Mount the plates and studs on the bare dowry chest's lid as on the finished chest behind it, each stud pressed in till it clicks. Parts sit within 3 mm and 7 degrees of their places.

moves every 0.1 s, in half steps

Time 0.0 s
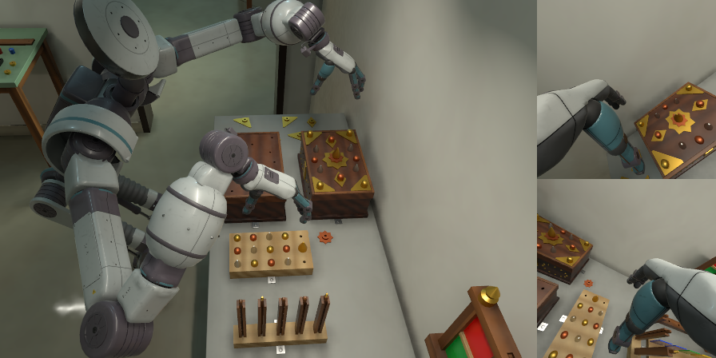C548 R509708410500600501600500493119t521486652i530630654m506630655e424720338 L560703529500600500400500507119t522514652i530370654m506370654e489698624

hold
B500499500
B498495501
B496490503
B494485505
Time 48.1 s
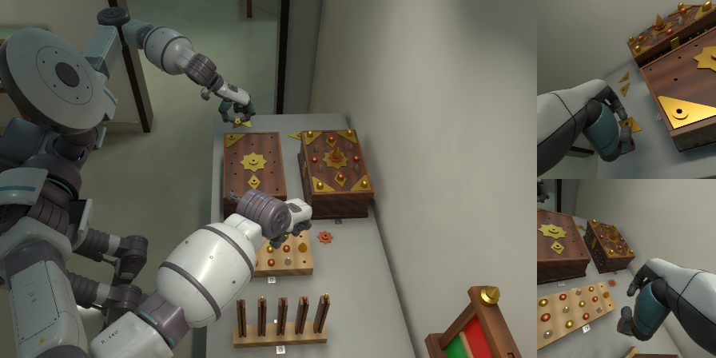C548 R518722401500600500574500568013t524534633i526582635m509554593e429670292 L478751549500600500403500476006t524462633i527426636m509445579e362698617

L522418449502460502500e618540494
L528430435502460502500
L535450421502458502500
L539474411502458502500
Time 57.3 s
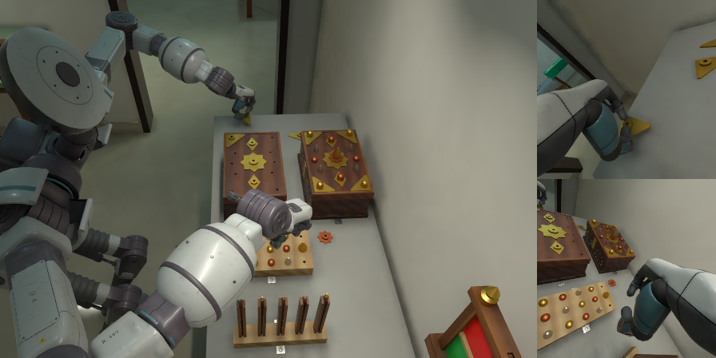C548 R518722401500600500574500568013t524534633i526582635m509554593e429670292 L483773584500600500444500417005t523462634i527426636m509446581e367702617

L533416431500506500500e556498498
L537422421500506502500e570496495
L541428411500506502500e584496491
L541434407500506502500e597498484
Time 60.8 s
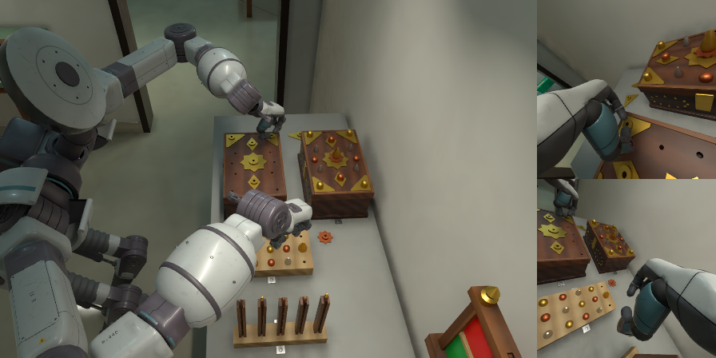C548 R518722401500600501574500568013t524534633i526582635m509554593e428670292 L509748526500600500436500423007t523463634i527426635m509445579e426703599

L515458519500496500500t500502500i500498500
L534468545500494500500t500505500i499494500m500500502e492482506
L552494568500492500500t500501500i499497500m500501507e488490508
L561518580500490500500t500502500i499495500m500500507e488502508
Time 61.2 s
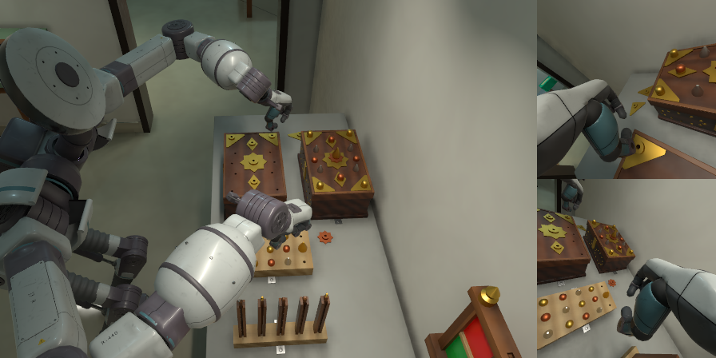C548 R518722401500600501574500568013t524534633i526582635m509554593e428670292 L517744537500600500440500420012t523466634i526421635m509446584e424700600

L563532580500490500500t501500500m500500508e492510506
L561544576500490498500t501500500m500500507e496516502
L557550574500490498500e496518502
L554556568500490498500m500500503e502518498
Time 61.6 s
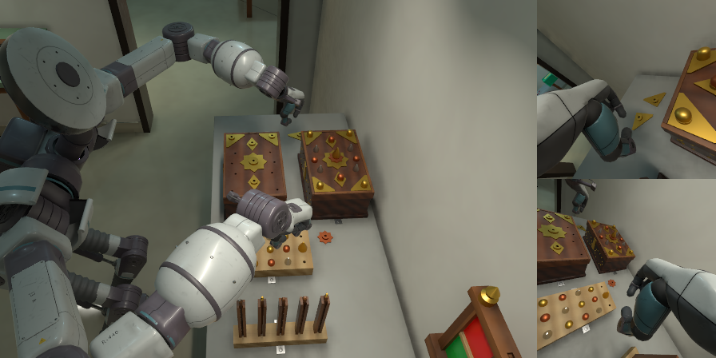C548 R518722401500600501574500568013t524534633i526582635m509554593e428670292 L529753553499600499446499416013t524466634i526419635m509446591e423703600

L550568564502490498500e508522494
L544578556502490498500e510528492
L536584545500490498500m500500501e508532492
L523578529500490498500e508528492
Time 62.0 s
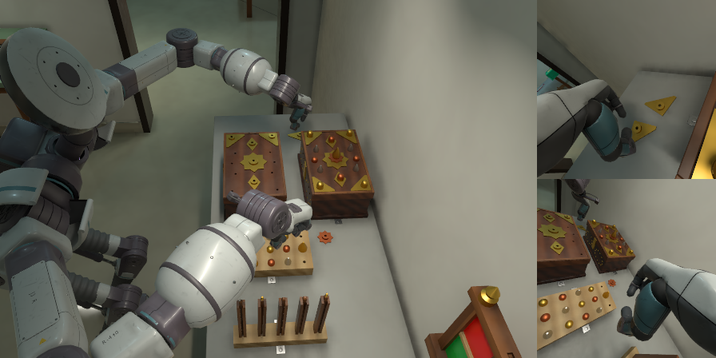C548 R518722401500600501574500568013t524534633i526582635m509554593e428670292 L537768564499600499453499412013t524466634i526418635m509446593e425708599

L511562514e506522494
L504536504e504514496
L500514500502498498500e502506498
hold
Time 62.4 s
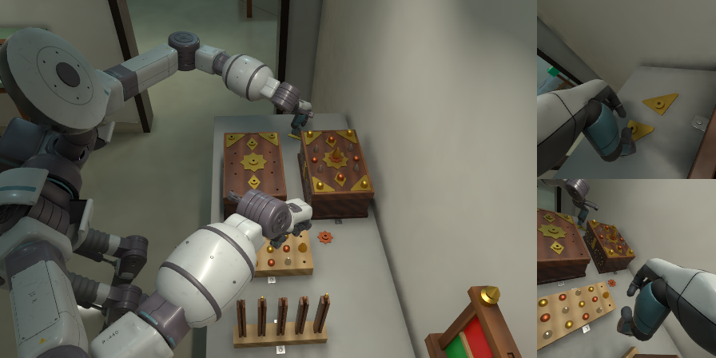C548 R518722401500600501574500568013t524534633i526582635m509554593e429670292 L538775565500600500455500411013t524466634i526418635m509446593e426711598

hold
hold
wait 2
L498518498
L496536496
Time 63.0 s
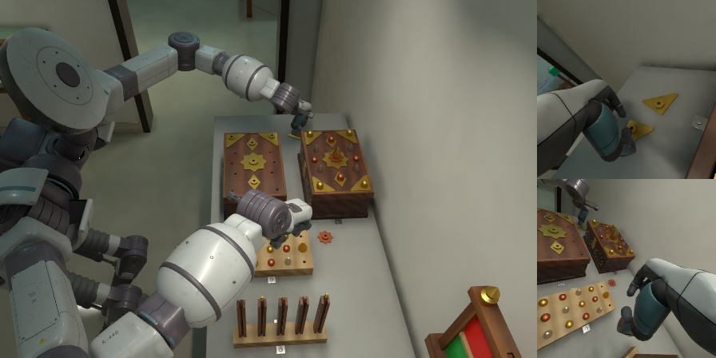C548 R518722401500600501574500568013t524534633i526582635m509554593e429670292 L538776565500600500455500411013t524466634i526418635m509446593e426711598

L496544498
L500538500
L500522500
hold
